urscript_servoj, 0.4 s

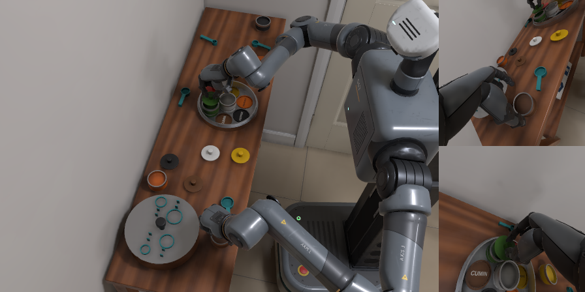R joints 28 55 -35 129 26 -103 84, 531 -225 88, 1 0 -100, 86 -51 1, 2, tips 15 32 123, 24 57 125, 6 45 63, -14 43 56. L joints 9 76 -11 129 79 -60 -2, 497 247 79, 0 1 -100, -70 71 0, 50, tips 17 -1 124, 28 -91 125, 6 -44 75, -13 -40 67. Torso joints 646. Base. Camera 492 737 1209, 1 -56 -83, -100 -1 0
servoj([0.4923, 0.9569, -0.6194, 2.2557, 0.4458, -1.8055, 1.4587]) # right
rq_move(249) # right
set_thumb([0.015, 0.032, 0.123]) # right
set_index([0.024, 0.057, 0.125]) # right
set_middle([0.006, 0.045, 0.063]) # right
set_ring([-0.014, 0.043, 0.056]) # right
servoj([0.1614, 1.3256, -0.1956, 2.2529, 1.3785, -1.0512, -0.0376]) # left
rq_move(121) # left
set_thumb([0.017, -0.001, 0.124]) # left
set_index([0.028, -0.091, 0.125]) # left
set_middle([0.006, -0.044, 0.075]) # left
set_ring([-0.013, -0.040, 0.067]) # left
set_torso([0.646])
set_base([0.000, 0.000, 0.0000])

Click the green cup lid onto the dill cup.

servoj([0.4695, 0.9571, -0.6366, 2.2374, 0.4186, -1.7682, 1.4610]) # right
rq_move(255) # right
set_thumb([0.020, 0.047, 0.119]) # right
set_index([0.023, 0.042, 0.118]) # right
set_ring([-0.013, 0.043, 0.056]) # right
servoj([0.1624, 1.3252, -0.1965, 2.2522, 1.3782, -1.0523, -0.0369]) # left
set_index([0.027, -0.091, 0.125]) # left
set_base([0.000, 0.000, 0.0002])
